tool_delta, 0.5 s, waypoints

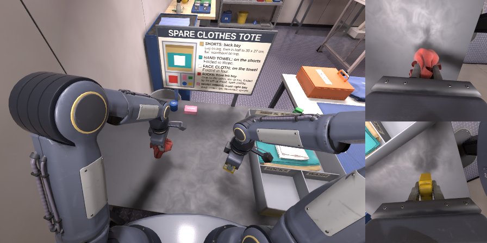R 196 598 297, 0 100 0, -51 0 -86, 30. L -86 599 385, 0 100 0, -18 0 -98, 22. Base. Head 0 49. Camera 785, 0 75 66, 100 0 0

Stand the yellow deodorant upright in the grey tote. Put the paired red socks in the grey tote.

R576461499500500485498 L595507495500501494497 B500500500 E500499
